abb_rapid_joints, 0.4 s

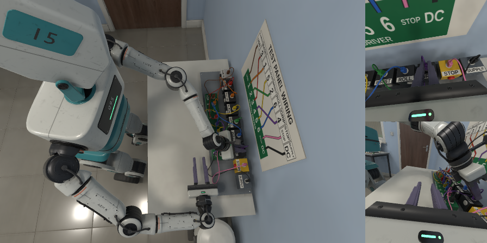R joints 51 30 -55 47 -43 89 -104, 503 -93 125, -22 96 -17, 98 22 0, 33. L joints 81 -8 -109 45 -132 60 87, 715 7 87, 69 16 -71, 22 -98 0, 11. Torso joints 337. Base. Camera 446 -267 1069, -5 35 -93, 99 16 1
T_ROB_R: MoveAbsJ [50.6,29.6,-55.1,47.1,-43.2,89.1,-104.3], vmax, fine, tool0;
T_ROB_R: g_MoveTo 33.0;
T_ROB_L: MoveAbsJ [80.8,-7.6,-109.3,44.9,-132.2,59.6,87.3], vmax, fine, tool0;
T_ROB_L: g_MoveTo 10.9;
Set_torso [336.9];
Set_base [0.0,0.0,0.0];

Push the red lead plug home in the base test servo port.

T_ROB_L: MoveAbsJ [81.2,-7.3,-109.2,45.8,-132.1,60.1,87.4], vmax, fine, tool0;
T_ROB_L: g_MoveTo 23.9;
